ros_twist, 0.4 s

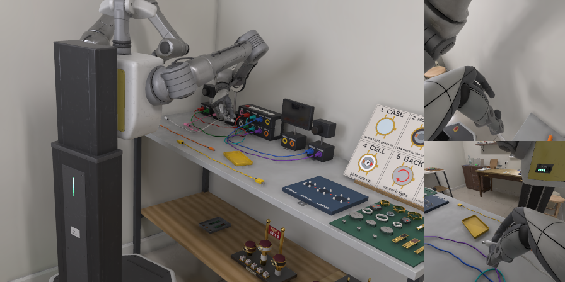R 519 -186 111, -1 -55 -83, -100 1 0, 0, tips 18 40 122, 19 60 123, 7 48 69, -11 46 61. L 346 179 256, 40 42 -81, 72 -70 0, 17, tips 16 -27 122, 17 -73 124, 7 -47 80, -11 -43 71. Base. Camera -1114 -1174 655, 79 52 -32, 57 -82 6

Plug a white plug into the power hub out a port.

right_twist: {linear: {x: 0.083, y: 0.054, z: 0.053}, angular: {x: 0.05, y: 0.02, z: 0.65}}
right_gripper: {position: 0.000}
right_thumb: {thumb_x: 0.004, thumb_y: 0.025, thumb_z: -0.017}
right_index: {index_x: 0.006, index_y: -0.021, index_z: -0.022}
right_middle: {middle_x: 0.000, middle_y: 0.000, middle_z: 0.000}
right_ring: {ring_x: 0.000, ring_y: 0.000, ring_z: 0.000}
left_twist: {linear: {x: 0.000, y: 0.001, z: 0.000}, angular: {x: 0.00, y: 0.00, z: 0.00}}
left_gripper: {position: 0.016}
left_thumb: {thumb_x: 0.000, thumb_y: 0.000, thumb_z: 0.000}
left_index: {index_x: 0.000, index_y: 0.000, index_z: 0.000}
left_middle: {middle_x: 0.000, middle_y: 0.000, middle_z: 0.000}
left_ring: {ring_x: 0.000, ring_y: 0.000, ring_z: 0.000}
cmd_vel: {linear: {x: 0.000, y: 0.000}, angular: {z: 0.000}}
